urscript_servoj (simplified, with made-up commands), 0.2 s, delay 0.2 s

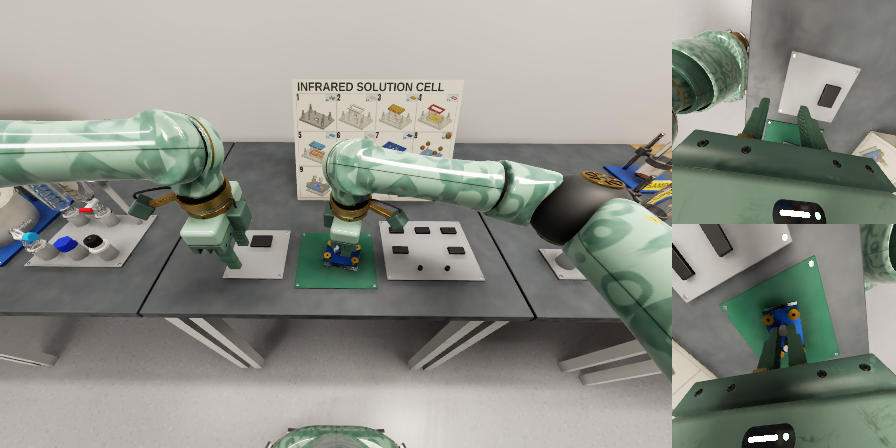R joints 92 16 -85 97 116 -113 38, 483 -20 50, 1 1 -100, -98 20 -1, 11. L joints 114 47 -102 123 125 -99 15, 434 182 106, 0 -1 -100, 100 -1 0, 40. Torso joints 230. Base. Head 1 49. Camera 191 1 461, 66 1 -75, 1 -100 0
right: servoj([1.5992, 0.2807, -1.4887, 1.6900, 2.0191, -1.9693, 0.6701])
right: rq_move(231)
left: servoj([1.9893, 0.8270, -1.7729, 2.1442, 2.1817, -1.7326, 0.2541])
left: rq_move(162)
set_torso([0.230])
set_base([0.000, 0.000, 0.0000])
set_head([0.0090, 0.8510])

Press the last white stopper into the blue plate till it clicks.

right: servoj([1.5716, 0.2811, -1.4920, 1.6774, 1.9933, -1.9563, 0.6505])
right: rq_move(255)
left: servoj([1.9900, 0.8252, -1.7723, 2.1391, 2.1848, -1.7340, 0.2512])
set_torso([0.229])
set_base([0.000, 0.000, -0.0003])
